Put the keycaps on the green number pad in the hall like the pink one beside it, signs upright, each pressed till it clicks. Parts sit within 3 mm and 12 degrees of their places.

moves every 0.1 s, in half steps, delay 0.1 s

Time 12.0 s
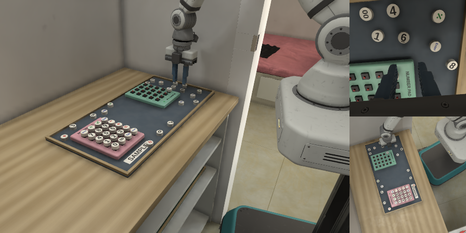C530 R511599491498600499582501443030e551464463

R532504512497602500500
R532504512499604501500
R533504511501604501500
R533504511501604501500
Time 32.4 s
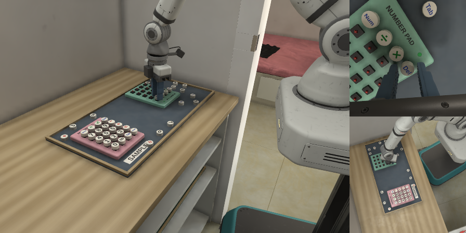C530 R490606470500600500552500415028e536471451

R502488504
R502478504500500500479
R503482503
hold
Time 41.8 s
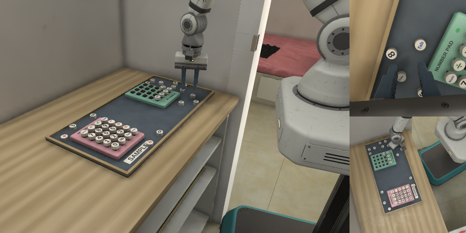C530 R520601477500600500401500512030e553459457

R519542490500522500500
R507528498500510500500
hold
hold
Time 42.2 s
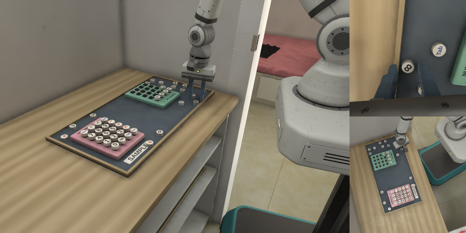C530 R526608474500600500405500530030e550463459

hold
R500510503
R500518503
R500520503
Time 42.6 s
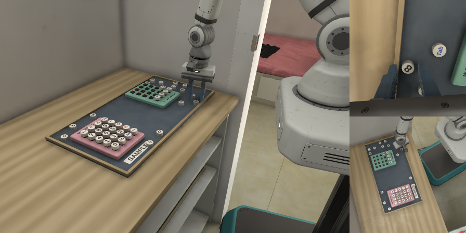C530 R526609474500600500405500531030e549463460

R500514503500500500470
R501508501
hold
hold
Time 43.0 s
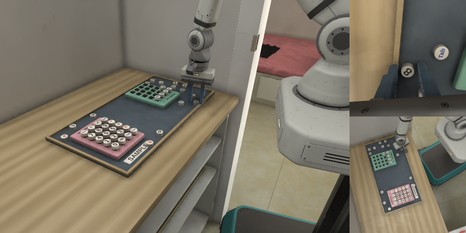C530 R526611474500600500405500531029e548465461

hold
hold
R500498503
R497478506500506500500
R490454508500518500500
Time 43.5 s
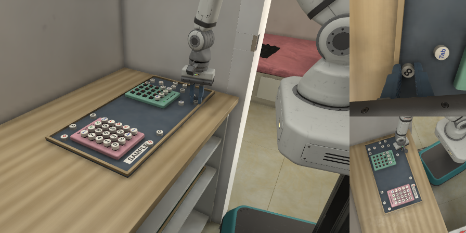C530 R526611474500600500405500531019e548465460

R471436511500540500500
R446436518500560500500
R417448530500572500500
R397464537500576500500
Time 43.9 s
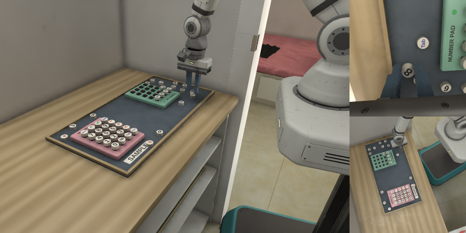C530 R520600476500600500415500553019e553458456

R385486539500576500500
R387506539500572500500
R410514532500560500500
R439514523500544500500
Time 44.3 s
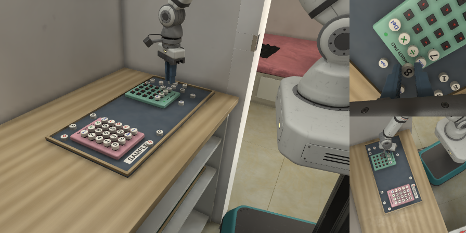C530 R498595483500600500452500588019e546464456

R471508511501524501500
R490506505501510501500
R499502501
hold
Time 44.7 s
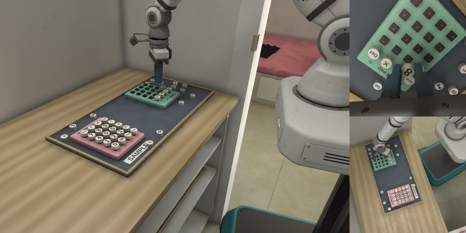C530 R490597486500600500472500596019e542468457

hold
R501526501
R501548501500498500500
R500550503
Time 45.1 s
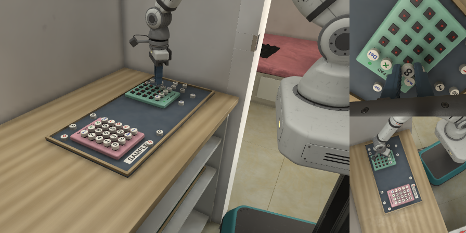C530 R490599485500600500472500596019e541469457

R500532503
R501514501
R501508501500500500510
R500504503500500500509
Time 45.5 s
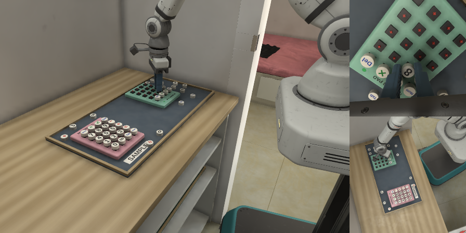C530 R490605485500600500471500596019e538473459

hold
hold
hold
R504492501
R507484504500500500480
